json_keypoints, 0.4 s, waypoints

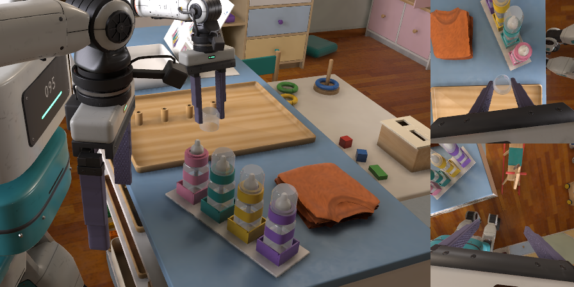R 301 -219 323, 0 0 -100, 0 -100 0, 128. L 403 353 166, 10 -14 -99, -85 -52 -1, 50. Base. Camera 452 -757 760, -2 85 -52, 100 6 5
{"right": {"points": [301.4, -219.0, 442.9, 301.3, -144.8, 323.0, 301.3, -292.8, 322.8]}, "left": {"points": [391.0, 370.5, 283.7, 372.9, 335.3, 165.2, 432.3, 371.7, 165.8]}, "base": [0.0, 0.0, 0.000]}

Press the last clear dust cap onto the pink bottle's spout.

{"left": {"points": [341.7, 307.8, 325.2, 322.3, 273.8, 206.9, 380.9, 306.7, 206.9]}, "base": [0.1, 0.0, 0.000]}
